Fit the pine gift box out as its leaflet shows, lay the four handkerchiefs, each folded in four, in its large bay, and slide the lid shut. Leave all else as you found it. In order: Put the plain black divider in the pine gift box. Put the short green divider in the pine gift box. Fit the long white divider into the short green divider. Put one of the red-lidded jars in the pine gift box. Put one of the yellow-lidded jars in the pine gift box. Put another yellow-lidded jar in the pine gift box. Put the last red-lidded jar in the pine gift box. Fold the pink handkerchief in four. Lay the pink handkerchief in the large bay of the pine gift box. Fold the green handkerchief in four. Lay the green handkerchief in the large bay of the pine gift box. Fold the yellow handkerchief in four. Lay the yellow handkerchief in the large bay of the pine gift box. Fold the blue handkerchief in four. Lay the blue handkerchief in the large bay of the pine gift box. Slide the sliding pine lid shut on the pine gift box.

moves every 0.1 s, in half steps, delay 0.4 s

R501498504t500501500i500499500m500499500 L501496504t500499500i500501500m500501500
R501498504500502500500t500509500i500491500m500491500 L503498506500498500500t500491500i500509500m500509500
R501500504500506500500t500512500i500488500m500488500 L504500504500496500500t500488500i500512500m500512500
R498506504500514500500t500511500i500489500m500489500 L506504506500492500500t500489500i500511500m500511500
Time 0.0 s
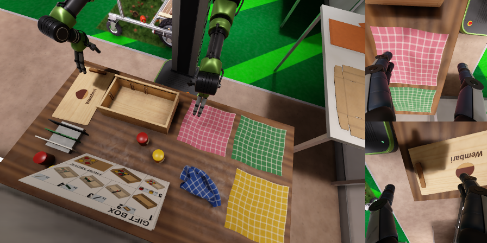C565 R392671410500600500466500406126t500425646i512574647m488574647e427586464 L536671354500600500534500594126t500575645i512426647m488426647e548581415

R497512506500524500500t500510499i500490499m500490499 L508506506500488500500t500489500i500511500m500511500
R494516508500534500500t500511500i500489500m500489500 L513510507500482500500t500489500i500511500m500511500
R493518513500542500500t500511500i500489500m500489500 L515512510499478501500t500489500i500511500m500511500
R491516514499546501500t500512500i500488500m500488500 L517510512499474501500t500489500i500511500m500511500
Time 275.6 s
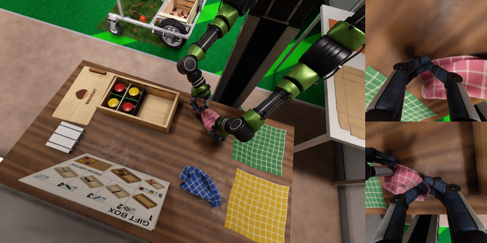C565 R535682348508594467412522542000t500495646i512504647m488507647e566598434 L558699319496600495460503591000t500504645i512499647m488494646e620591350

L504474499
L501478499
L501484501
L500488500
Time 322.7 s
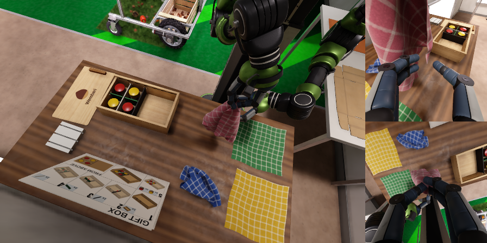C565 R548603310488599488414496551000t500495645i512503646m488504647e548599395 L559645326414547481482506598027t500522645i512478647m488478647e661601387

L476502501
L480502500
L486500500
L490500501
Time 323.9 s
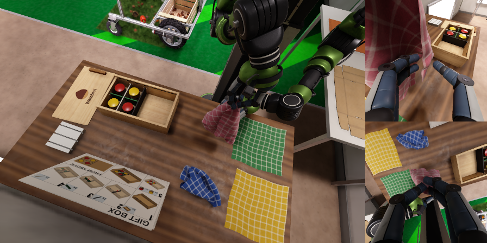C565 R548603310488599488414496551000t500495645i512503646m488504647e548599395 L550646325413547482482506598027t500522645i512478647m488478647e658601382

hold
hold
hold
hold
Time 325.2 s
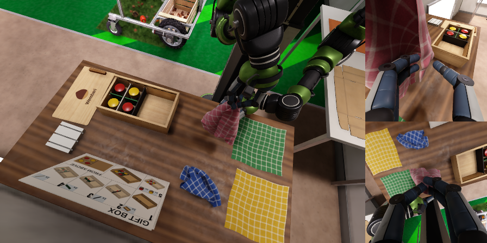C565 R548603310488599488414496551000t500495645i512503646m488504647e548599395 L550646325414547482482506598026t500522645i512479647m488479646e657601381

hold
Lt500497500i500504500m500504500
Lt500496500i500505500m500505500
Lt500496500i500505500m500505500
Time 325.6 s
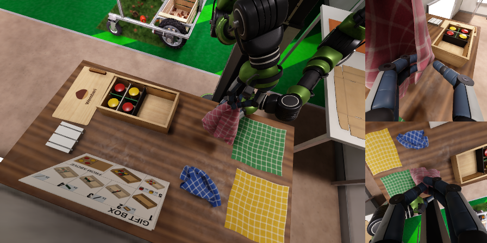C565 R548603310488599488414496551000t500495645i512503646m488504647e548599395 L549646325414547482482506598026t500522645i512479647m488479646e657601381

Lt500496500i500505500m500505500
Lt500496500i500505500m500505500
Lt500496500i500505500m500505500
Lt500496500i500505500m500505500
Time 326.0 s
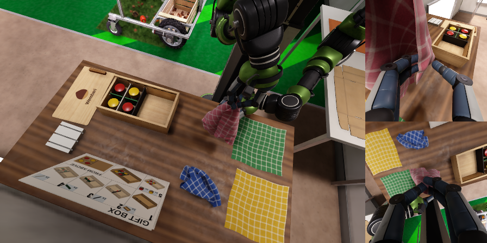C565 R548603310488599488414496551000t500495645i512503646m488504647e548599395 L549646325414547482482506598020t500520645i512482647m488482647e657601381

Lt500496500i500505500m500505500
Lt500496500i500505500m500505500
Lt500496500i500505500m500505500
Lt500496500i500506500m500505500
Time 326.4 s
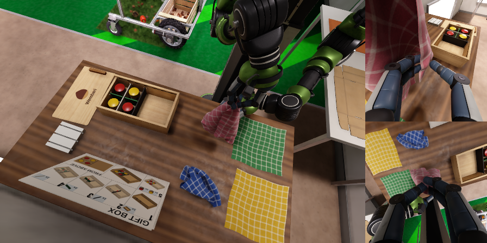C565 R548603310488599488414496551000t500495645i512503646m488504647e548599395 L549646325414547482482506598010t500515645i512488647m488488647e657601381

Lt500496501i500506500m500505500
Lt500496501i500506500m500505500
Lt500495500m500505500
Lt500493499m500505499
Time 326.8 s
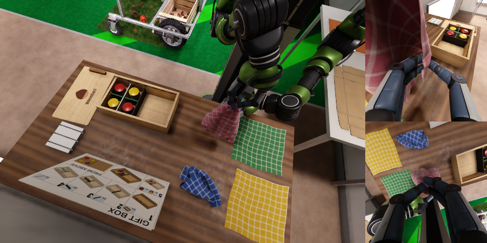C565 R548603310488599488414496551000t500495645i512503646m488504647e548599395 L549646325414547482482506598000t500511645i512493647m488493647e657601381

Lt500494497i500506497m500505497
Lt500488494i500510495m500510495
Lt500482491i500515493m500515493
Lt500481491i500515493m500515493
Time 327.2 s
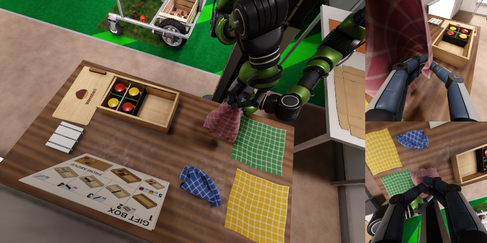C565 R548603310488599488414496551000t500495645i512503646m488504647e548599395 L549646325414547482482506598000t500509647i512496648m488496648e657601381

hold
hold
hold
hold
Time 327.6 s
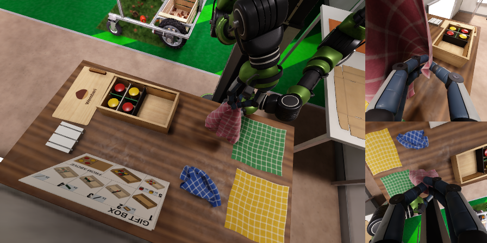C565 R548603310488599488414496551000t500495645i512503646m488504647e548599395 L549646325414547482482506598000t500507646i512497648m488497647e657601381

hold
hold
hold
R497500503500502500500 L503498500499500499500
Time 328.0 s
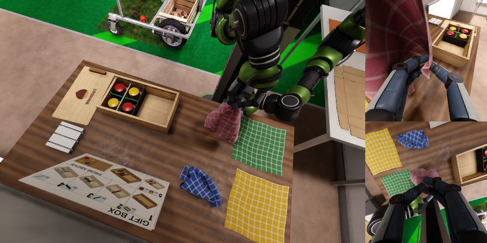C565 R548603310488599488414496551000t500495645i512503646m488504647e548599395 L549646325414547482482506598000t500507646i512497648m488497647e657601381

R493500504500504500500 L507496499497498497500
R481504507501510499500 L514494495493498493500
R472506508500514497500 L521492491489496488500
R460508510499518496500 L529490484485494484500
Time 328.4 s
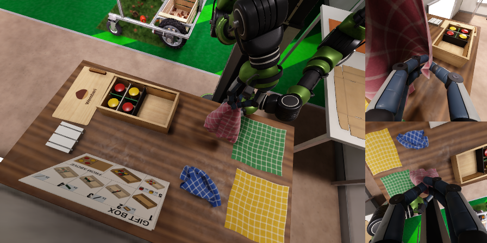C565 R548603310488599488414496551000t500495645i512503646m488504647e548599395 L549646325414547482482506598000t500507646i512497648m488497647e657601381

R454510510499522496500 L533490482483494483500
R452510513499524496500 L533488480482494481500t500483491
R450512514500524497500 L533488480482494481500
R452516513499524496500 L532486478481494480500
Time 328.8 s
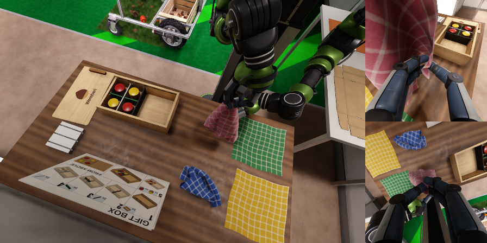C565 R545604311488599489417497556000t500495645i512503646m488504647e547599396 L552646324416550479481511598000t500507646i512497648m488498647e658601382

R452518513499524496500 L529484475481494480500
R454524513497526497500 L522482474482494478500
R456528514497526497500 L516482474484494477500
R460530516497526497500 L512482472484496477500
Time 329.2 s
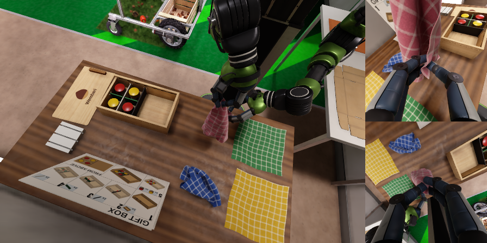C565 R537606313490599490426499567000t500495645i512503646m488504647e546600399 L557644320423556471480522595000t500507646i512497648m488498647e660601384

R461532515497526497500 L509482472484496474500
R461534515497526497500 L506480469484496474500
R463534513496528498500 L506480469485496476500
R464536512496528498500 L504480469485498476500
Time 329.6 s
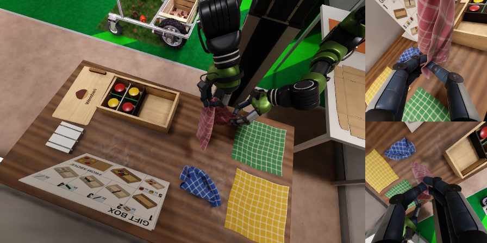C565 R529610315491599490436502577000t500495645i512503646m488504647e546600403 L561641315431562462481534592000t500507646i512497648m488498647e660601385

R467536509494528497500 L502480470485498476500
R470540506494528497500 L501478472486498474500
R472542502494528497500 L499478473486498474500
R476544498493528498500 L496478473486498474500
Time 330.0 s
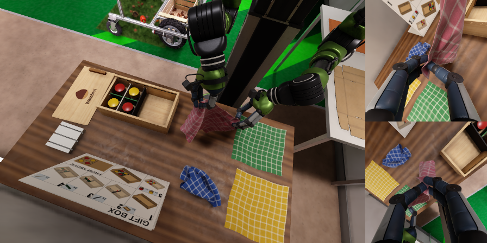C565 R522616317491599490449504586000t500495645i512503646m488504647e547601408 L562639309441567455485545588000t500507646i512497648m488498647e658601382

R477544497492528497500 L494480473486500474500
R479542495492526497500 L494480476488500476500
R482538495494524497500 L495482477489500477500
R489528497496518498500 L496486484492500483500
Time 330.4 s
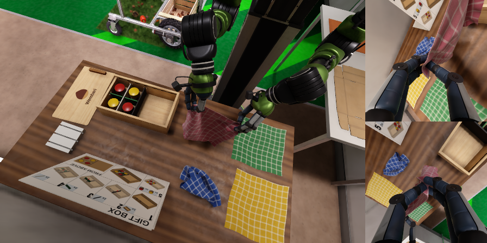C565 R517623317491599489463508593000t500495645i512503646m488503647e549601412 L562635304451571449491554584000t500507646i512497648m488498647e653601377

R493518498496512498500 L497490489495498489500
R497508500
R500502500497504500500
R501500501
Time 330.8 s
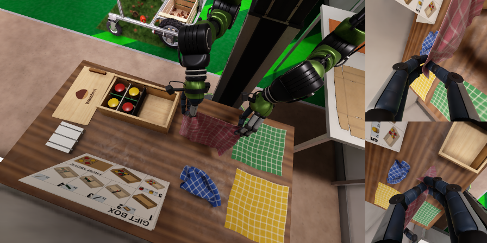C565 R514630316492599486478512597000t500495645i512503646m488503647e550601415 L561633300461574444499560580000t500506646i512497648m488498647e648601372

hold
hold
L501498501
hold
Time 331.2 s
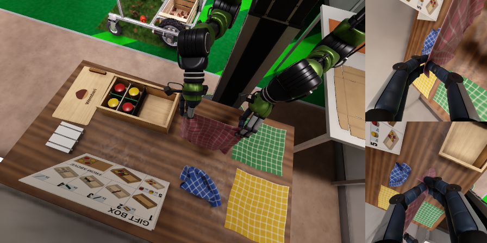C565 R513631316492598485482513597000t500495645i512503646m488503647e551601416 L561632299465574443501561579000t500506646i512497648m488498647e645601370

hold
hold
hold
hold
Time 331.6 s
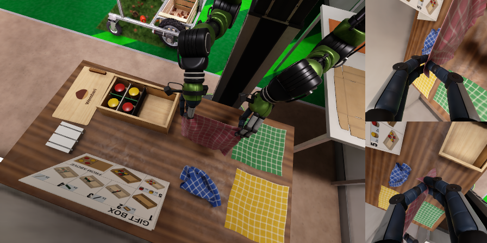C565 R513632316491598485482513597000t500495645i512503646m488503647e551601417 L561632299465574443501561579000t500506646i512497648m488498647e645601370

hold
hold
hold
hold
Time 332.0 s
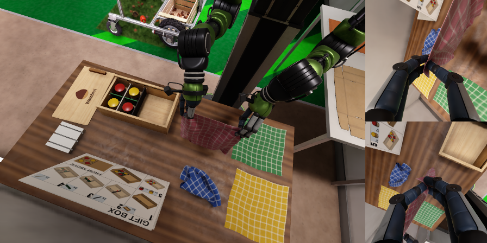C565 R513632316491598485482513597000t500495645i512503646m488503647e551601417 L561632299465574443501561579000t500506646i512497648m488498647e645601370

hold
hold
hold
hold
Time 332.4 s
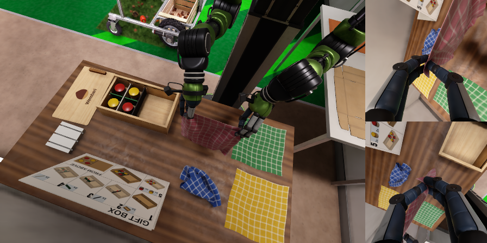C565 R513632316491598485482513597000t500495645i512503646m488503647e551601417 L561632299465574443501561579000t500506646i512497648m488498647e645601370

hold
hold
hold
hold
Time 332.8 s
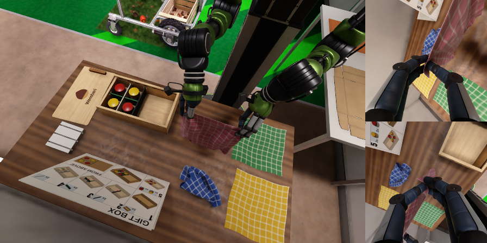C565 R513632316491598485482513597000t500495645i512503646m488503647e551601417 L561632299465574443501561579000t500506646i512497648m488498647e645601370

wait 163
R504500507 L504500507
R507500513501500499500 L507502513500500497500
R511502526 L511504526
R513506537503502497500 L513504537502500496500
R516508548504502499500 L519506549502500496500
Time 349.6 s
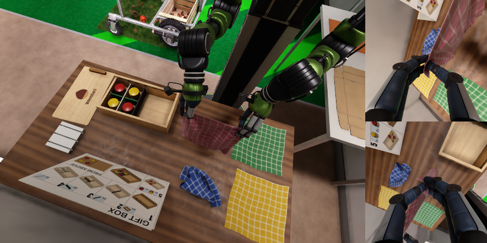C565 R513632316491598485482513597000t500495645i512503646m488503647e551601417 L561632299465574443501561579000t500506646i512497648m488498647e645601370

R520510556506502497500 L521508557502500496500
R521510560506502497500 L524510560500498494500
R523512561504502496500 L523512561502498493500
R523510561504502496500 L523512561502498493500
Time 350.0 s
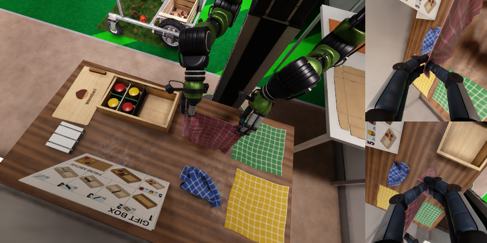C565 R514632319492599486482513598000t500495645i512503646m488503647e552601419 L562632302466575443501561579000t500506646i512497648m488498647e647601372

R523512561504502496500 L523512561503500494500
R521512563506502497500 L523512561503500494500
R521512563506502497500 L523510561502498493500
R521512563506502497500 L524512563
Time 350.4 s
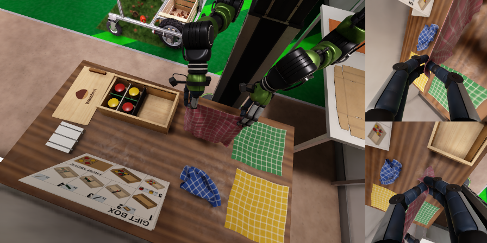C565 R517634328494599489484510598000t500495645i512503646m488503647e556600427 L566634311468576443503561580000t500506646i512497648m488498647e652601376

R521512560506502494500 L523512559500498494500
R519514549507502496500 L520514550502500496500
R515514539509502495500 L513514537503500497500
R509516527510502496500 L511516529504500499500
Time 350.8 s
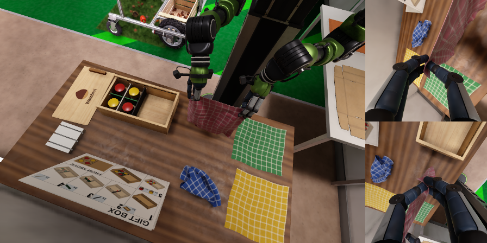C565 R521636338496600491485508599000t500495645i512503646m488503647e561599435 L569636321472578444505559580000t500506646i512497648m488498647e658601380

R507516521510502496500 L508516523504500499500
R507518519510502496500 L508516520504500499500
R508518517510502496500 L507518519504500499500
R507520513509502497500 L507520513504500499500
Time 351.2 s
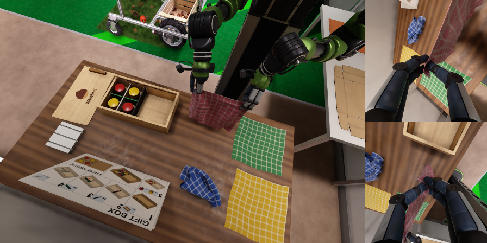C565 R524638347498600495486505599000t500495645i512503646m488503647e565597441 L573639330474579444506559581000t500506646i512497648m488498647e663601382

R503522506 L504524507504500499500
R499524499503502500500 L500526497503500497500
R497526491 L497526491503500497500
R496524487 L495524486504500499500
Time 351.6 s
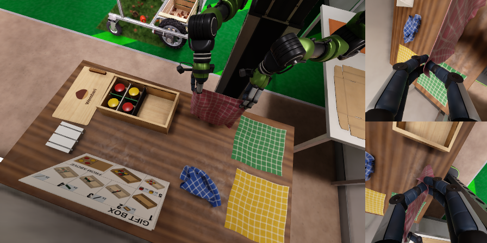C565 R525642350500600501487499599000t500495645i512503646m488503647e565596442 L574641333475580446506557582000t500506646i512497648m488498647e665601382

R495524486500502500500 L495524486504500499500
R493524481 L493524481504502499500
R493526479499502501500 L492526477503502497500
R492526474499502501500 L491526473503502497500
